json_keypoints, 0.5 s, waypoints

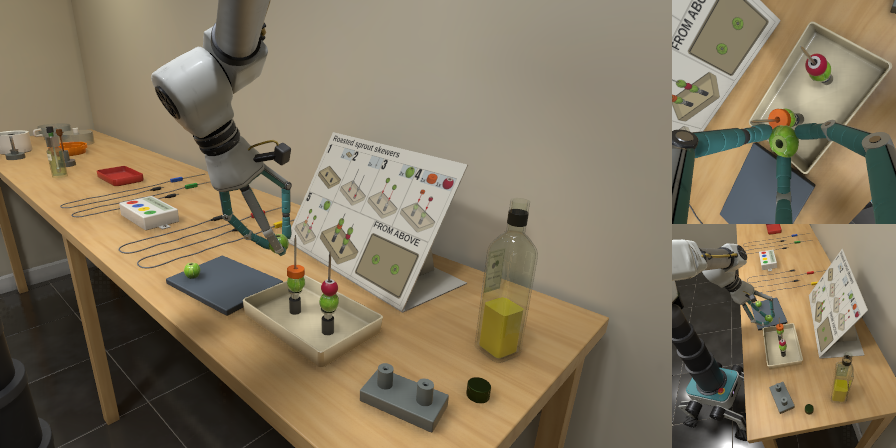R 453 34 162, 41 21 -89, -80 -39 -46, 25, tips 0 -19 199, 16 9 199, -16 9 199. Camera 288 -672 474, 33 87 -36, 93 -36 0
{"arm": {"points": [404.0, 9.6, 268.3, 471.2, 42.9, 172.0, 435.2, 25.5, 151.3], "thumb": [0.0, -19.4, 198.6], "index": [16.0, 9.5, 199.2], "middle": [-16.3, 9.2, 199.3]}}

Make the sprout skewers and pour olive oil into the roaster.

{"arm": {"points": [449.1, -42.3, 300.4, 511.4, -14.0, 200.6, 486.6, -25.3, 186.6], "thumb": [0.0, -14.1, 197.3], "index": [7.6, 4.7, 197.1], "middle": [-8.3, 4.9, 197.0]}}
